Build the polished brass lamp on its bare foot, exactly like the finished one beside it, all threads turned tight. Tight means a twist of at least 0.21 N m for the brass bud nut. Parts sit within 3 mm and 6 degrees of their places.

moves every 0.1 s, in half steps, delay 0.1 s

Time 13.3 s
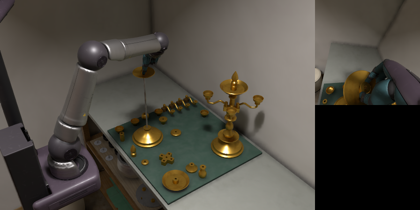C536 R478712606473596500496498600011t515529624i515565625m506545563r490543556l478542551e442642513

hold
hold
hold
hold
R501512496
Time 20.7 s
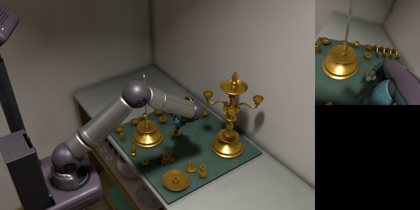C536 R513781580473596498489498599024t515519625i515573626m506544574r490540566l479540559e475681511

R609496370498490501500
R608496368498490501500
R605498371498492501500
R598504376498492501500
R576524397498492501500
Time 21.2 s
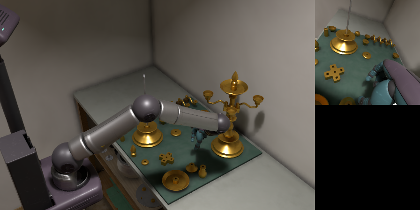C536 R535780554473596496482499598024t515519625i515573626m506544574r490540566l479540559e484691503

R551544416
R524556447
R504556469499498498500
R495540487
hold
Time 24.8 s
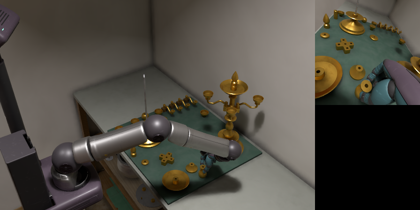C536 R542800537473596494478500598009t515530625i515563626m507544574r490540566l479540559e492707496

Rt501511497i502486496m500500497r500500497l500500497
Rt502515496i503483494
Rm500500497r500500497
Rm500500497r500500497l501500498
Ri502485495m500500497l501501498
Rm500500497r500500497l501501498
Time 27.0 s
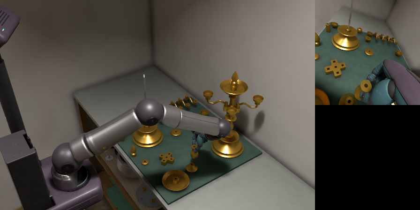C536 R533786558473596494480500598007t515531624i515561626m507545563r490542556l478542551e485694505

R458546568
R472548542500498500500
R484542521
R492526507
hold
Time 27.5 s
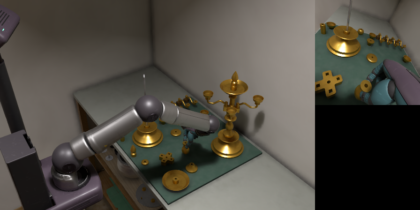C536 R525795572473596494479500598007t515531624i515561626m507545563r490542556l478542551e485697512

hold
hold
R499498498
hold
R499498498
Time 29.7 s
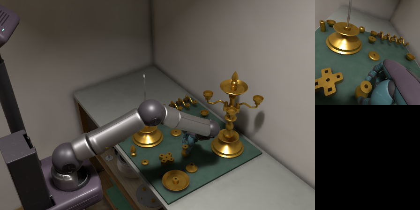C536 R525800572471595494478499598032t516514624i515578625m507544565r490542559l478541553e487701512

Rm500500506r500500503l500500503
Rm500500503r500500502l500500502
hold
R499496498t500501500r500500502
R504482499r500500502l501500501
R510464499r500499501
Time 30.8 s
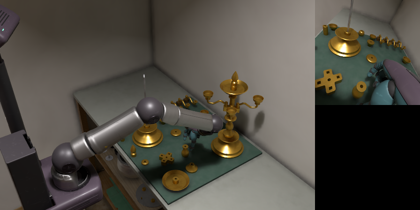C536 R527791569472596493474499597043t515507624i515587625m506543574r490540566l478539560e485697511

R506484432502470495500
R520500438502468495500
R534516441501468496500
R532542448501472496500
R523560458499478498500
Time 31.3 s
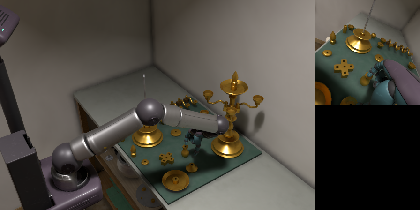C536 R530788556477597490456499590043t515507624i515587625m506543574r490540566l478539560e486698507

R508566469
R500558481
R494538489
hold
hold
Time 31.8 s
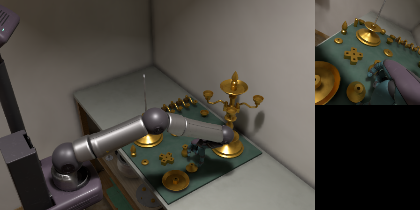C536 R533799550479597487447500585043t515507624i515587625m506543574r490540566l478539560e490707507

hold
hold
R495514498502498499500
R492530496
R489542493
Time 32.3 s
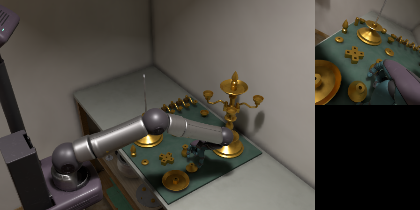C536 R532801550479597487447500585043t515507624i515587625m506543574r490540566l478539560e490707507

R491544493
R491540493
R492532494
hold
R495510498
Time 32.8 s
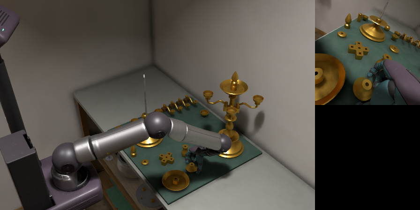C536 R531809549479597488446499584043t515507624i515587625m506543574r490540566l478539560e492711506

hold
hold
Rt500505500i500495500
hold
Ri500495500
Rt500505500i500495500
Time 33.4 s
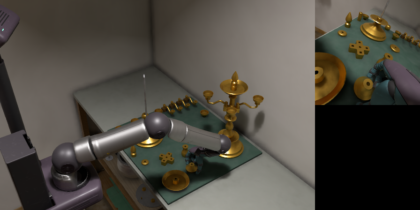C536 R531810549480597487446500584040t515508624i515583625m506543574r490540566l478539560e492711506

Ri500495500
Rt500505500i500501500
Rt500503500i500497500
Rt501507500i501493499m500500498r500500498l501501498
Rt501512500i501488499m500500497r500500497
Ri501489499m500500497r500500497l501501497
Rt501513499i501489499m500500497r500500497
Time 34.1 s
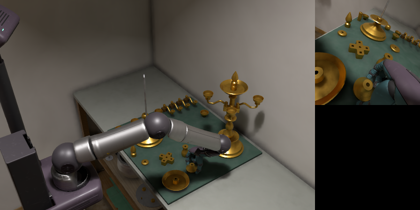C536 R531810549480597487446500584035t515511624i515577625m506543572r490540564l479540558e492711506

Rt500513499m500500497r500500497l500500498
Rt500514499i501489499m500500497r500500497l500500498
Rm500500497r500500497l500500498
Rm500500497r500500497l500501498
hold
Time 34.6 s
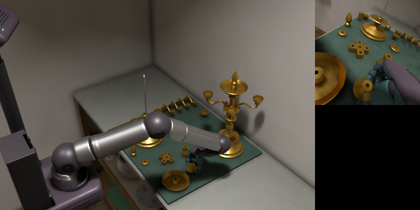C536 R531810549480597487446500584033t515512624i515576625m506543567r490540560l479540555e492711506

Rm500500497r500501498l500501498
hold
hold
R507502485m500502499r499501499l500501499
R522502471
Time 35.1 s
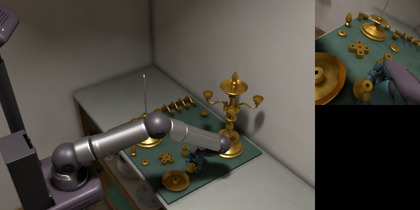C536 R531810549480597487447500584033t515512625i515576625m506543563r490541557l478541552e492711506

R534502454
R547502441t500509499i501487498r500502499
R551502435
R551502433
R544502440
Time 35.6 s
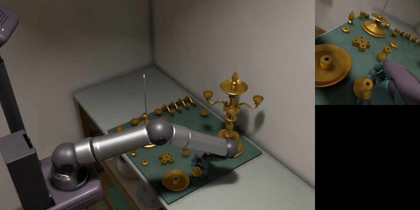C536 R538810541480597488446499584032t516515624i515579626m506545563r490543556l478542551e494716503

R537502444
R524502460
hold
hold
R502500493
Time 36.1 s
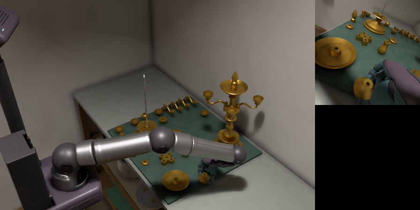C536 R544810533479597488446499584032t515515624i515579625m506545563r490543556l478542551e495723500

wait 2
Rt500507500i501490499
Rt500502500i500497500
Rt500499500i500501500
Rt500497500i500503500
Rt500495500i500504500
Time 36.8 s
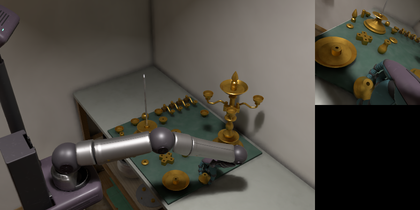C536 R544810532479597488446499584034t515514624i515581626m506545563r490543556l478542551e495724499

hold
Ri500503500
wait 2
R496502501i500503500
R496504501503500501500
R496506501505500502500
R496506501506500504500
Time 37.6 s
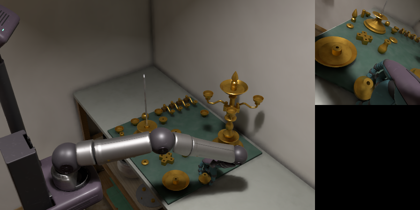C536 R545810532479597488446499584040t515509625i515583625m506545563r490543556l478542551e495724499

R496506501i500504500
hold
hold
Ri500505500
hold
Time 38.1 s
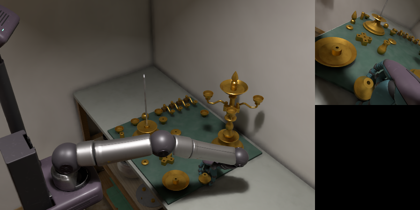C536 R545811532477597491447495584040t515509625i515583625m506545563r490543556l478542551e496727499

Ri500506500
Rt500505500i500497500m500498512r500497510l501497508
Ri500496500
Ri500495500
Rt500504500i500495500m500501502
Rt500499500i500495500
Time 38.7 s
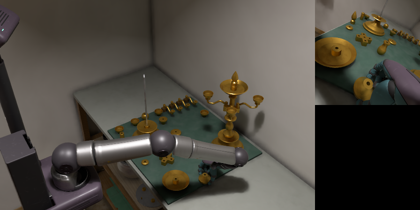C536 R544810533477597491447495584034t516512625i515580625m506543574r490540566l479539559e496727499

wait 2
Ri500495500
hold
R499504498499500498500t499504500i500497500
Rt500512499i501489499m500500498r500500498l500500499
Rt501519497i502481497m500500497r500500497l500500497
Rt501520497i502479496m500500497l501500497
Rt501519497i502477496m500500497r500500497
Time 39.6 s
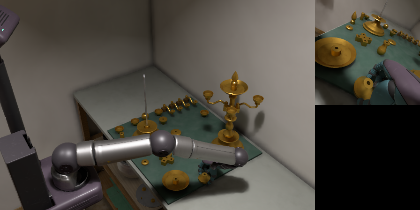C536 R544811533477597492446495584031t515516624i516580625m506544572r490540563l479539557e496727499

Rm500500497r500500497l501501498
Rm500500497l500500498
Rm500500497r500500497l500500498
Rm500500497l500500498
Rm500500497r500501497l500501498
hold
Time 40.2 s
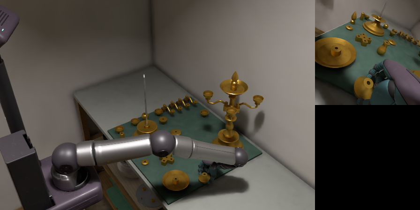C536 R544811533477597492446494584031t515516624i516579625m506544566r490540559l479540553e496727499

Rm500501497l500501498
R499502498
R499500498r500501499l500501499
R499498498
R499496496
R499492496t502519497r499501499
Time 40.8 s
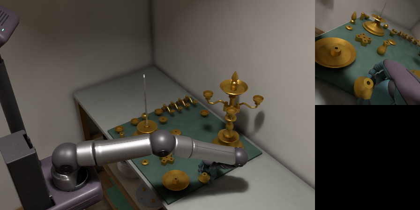C536 R544810533477597492446495584031t515516624i516579625m506545563r490542557l478541551e496727499

R497476499
R494456502
R484428514500504500500
R471404525500508500500e479398505
R452386543500514500500
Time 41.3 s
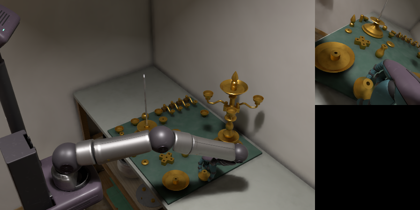C536 R543802534477597491448495585032t515515625i516578625m506545563r490542556l478542551e494717498

R435372555500518500500
R424368565500522500500
R419364571500522500500
R420364573500522500500
R421364577501522502500
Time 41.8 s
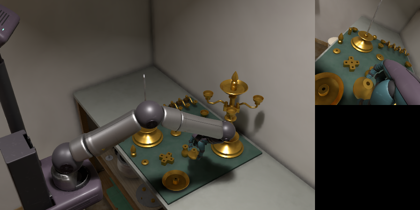C536 R531780545477597494458496591032t515515625i516578625m506545563r490542556l478542551e485693499

R424364578501522502500
R427364581501522502500
R430366582500522500500
R430366584500522500500
R429368587500520500500
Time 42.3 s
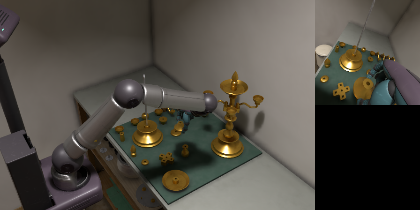C536 R517754561476597497472496596032t515515625i516578625m506545563r490542556l478542551e469672501

R428372589500520500500
R424376591503518501500
R418380593503516501500
R415382594503514501500
R411386595500514500500
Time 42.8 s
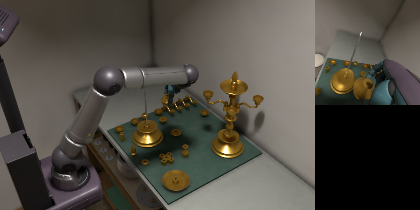C536 R502730579476597501485495599032t515515625i516578625m506545563r490542556l478542551e453660504

R409392596500512500500
R410398594500512500500
R416410585500510500500t503521496r500501500
R426426573500508500500
R442454557502506499500
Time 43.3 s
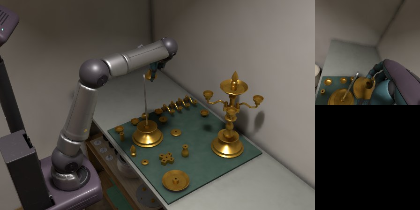C536 R484709600476597502493496600032t516515625i516578625m506545563r490543556l478542551e440655508

R457482541
R473508525502504499500
R483524512
R492522503
hold
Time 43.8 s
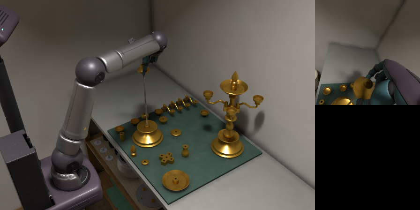C536 R478709606476597503496496600032t516515625i515578625m506545563r490543556l478542551e439654509

hold
R499498496
hold
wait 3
R502496493
hold
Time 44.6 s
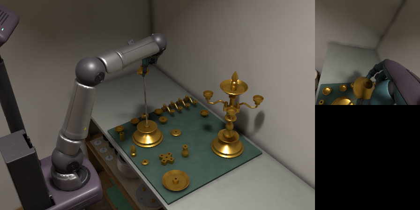C536 R478710606476597504496495600032t516515625i515578625m506545563r490543556l478542551e438654509

hold
hold
hold
R499506498501500502500
R500514500
R502518499
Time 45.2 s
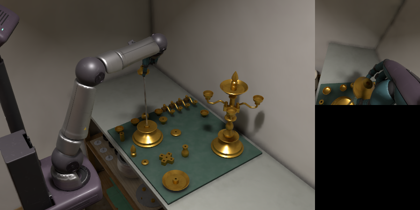C536 R478711606476597504496495600032t516515625i515578625m506545563r490543556l478542551e439654509

R502518499501500502500
R501516497
R499514496
R499510496
hold
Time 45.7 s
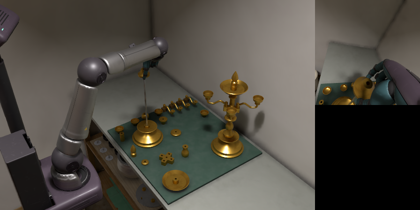C536 R478715606475597504496495600031t516515625i515578625m506545563r490543556l478542551e440655509

hold
hold
R499510496e499502509
R499526496
R499542496t501520497
R499556496
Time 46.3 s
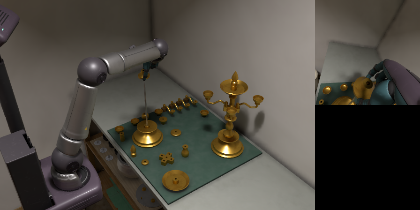C536 R478717606475597504496495600031t516515625i515578625m506545563r490543556l478542551e440655510

R499580496
R499594496
R499610496
R501620496
R501624496
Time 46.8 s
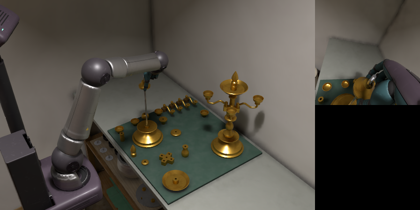C536 R478733606475597504496495600032t515515625i515578625m506545563r490543556l478542551e443657512

R498626494
R498626494
R498628494
R499628496
R499626496
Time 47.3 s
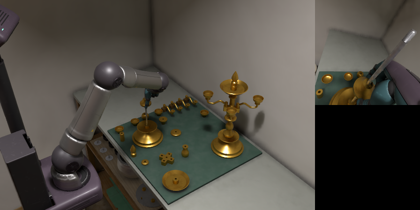C536 R478758606475597504496495600032t515515625i515578625m506545563r490543556l478542551e453663516

R499620496
R499610496e554556525
R499588496
R498564494
R499542496
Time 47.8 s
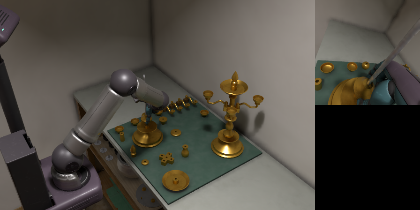C536 R478782606475597504496495600032t515515625i515578625m506545563r490543556l478542551e464674520

R499528496
hold
R499506496
hold
hold
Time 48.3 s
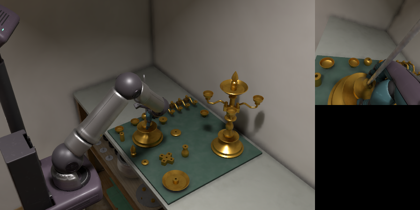C536 R478788606475597504496495600032t515515625i515578625m506545563r490543556l478542551e468678521

R499500496t502515497i501484497
Rt500505500i500495500
Rt500499500i500501500
Rt500497500i500503500
Rt500495500i500504500
Rt500492500i500507500m500499505r500498503l500500503
Rt500495500i500505500m500499506r500497504l500499503
Rm500500506r500498506l501498506
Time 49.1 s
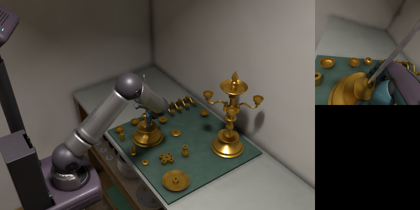C536 R478789606475597504496495600040t515509625i515584626m506545564r490542557l478542552e468678521

Rm500500506l501499503
Rm500500505l500500503
R503496497t500501500r500500502l500500502
R515484499m500500502r500500502
R534472499r500500502
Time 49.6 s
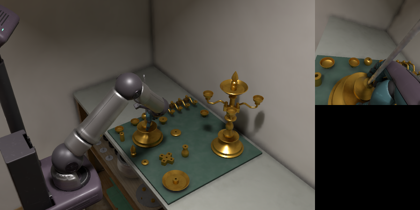C536 R478789606475597504496495600043t515507625i515586626m506544573r490540563l478540558e468678521

R557454494r500500502l501500501
R578446487500498500500
R596450466498494501500l500499501
R609464442496492501500l500499501
R616482420496488501500
